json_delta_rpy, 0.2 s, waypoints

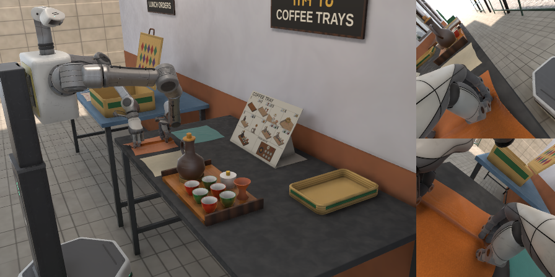R 604 48 17, 1 2 -100, 12 99 2, 20, tips 15 31 135, 26 66 135, 6 67 135, -11 43 71. L 437 65 14, 0 0 -100, 12 99 0, 0, tips 20 -54 126, 25 -61 132, 6 -58 130, -11 -44 69. Base. Camera -314 -1899 828, 49 80 -36, 84 -54 -4

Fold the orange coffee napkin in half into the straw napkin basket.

{"right": {"position": {"x": 0.0, "y": 0.7, "z": -1.8}, "rotation": {"roll": 0.2, "pitch": 0.0, "yaw": 0.0}, "grip": 0.00, "thumb": {"thumb_x": 5.0, "thumb_y": 41.0, "thumb_z": -18.0}, "index": {"index_x": -3.0, "index_y": -20.0, "index_z": -8.0}, "middle": {"middle_x": -1.0, "middle_y": -19.0, "middle_z": -9.0}, "ring": {"ring_x": 0.0, "ring_y": 0.0, "ring_z": -2.8}}, "left": {"position": {"x": 0.4, "y": 0.4, "z": -0.8}, "rotation": {"roll": 0.1, "pitch": -0.1, "yaw": -0.1}, "thumb": {"thumb_x": 1.0, "thumb_y": -20.0, "thumb_z": -11.0}, "index": {"index_x": -2.0, "index_y": 13.7, "index_z": -6.5}, "middle": {"middle_x": -0.7, "middle_y": 9.7, "middle_z": -4.6}, "ring": {"ring_x": 0.0, "ring_y": 0.0, "ring_z": -3.0}}}
